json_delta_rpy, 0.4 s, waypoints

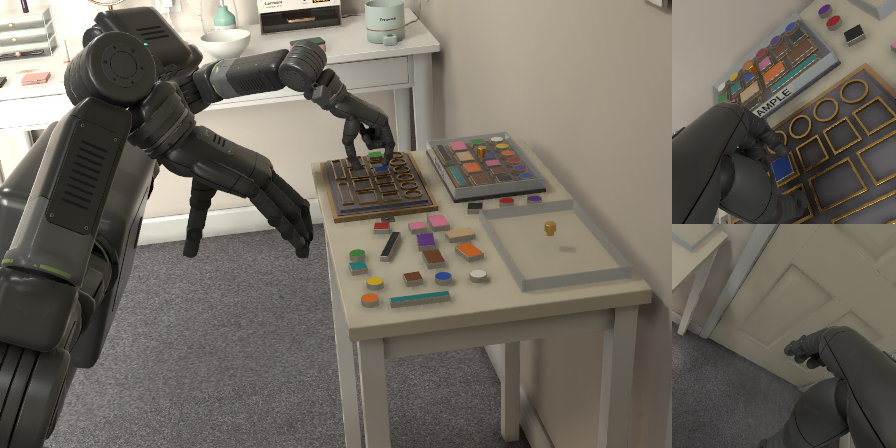R 368 -328 264, 0 0 -100, 100 0 0, 96, tips 15 -12 123, 21 106 124, 4 106 125, -13 107 122, -28 104 102. L 529 383 54, 2 0 -100, -99 -11 -2, 23, tips 15 -21 125, 15 -73 125, 6 -43 74, -10 -41 65, -21 -39 59. Base. Camera 478 -1168 684, -1 90 -44, 100 -2 -8

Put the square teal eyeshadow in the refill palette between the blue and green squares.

{"right": {"position": {"x": 0.1, "y": -0.4, "z": -0.5}, "rotation": {"roll": 0.0, "pitch": -0.1, "yaw": 0.0}}, "left": {"position": {"x": -22.0, "y": -169.0, "z": -0.9}, "rotation": {"roll": -0.2, "pitch": 0.0, "yaw": 2.9}, "thumb": {"thumb_x": 0.1, "thumb_y": 0.6, "thumb_z": 0.3}, "index": {"index_x": -0.1, "index_y": 0.3, "index_z": 0.0}, "middle": {"middle_x": -0.1, "middle_y": -0.3, "middle_z": -0.1}, "ring": {"ring_x": 0.0, "ring_y": 0.8, "ring_z": 0.5}, "little": {"little_x": 0.4, "little_y": 0.1, "little_z": -0.1}}, "base": {"forward": 0.0, "left": 0.2, "turn_left": 0.0}}
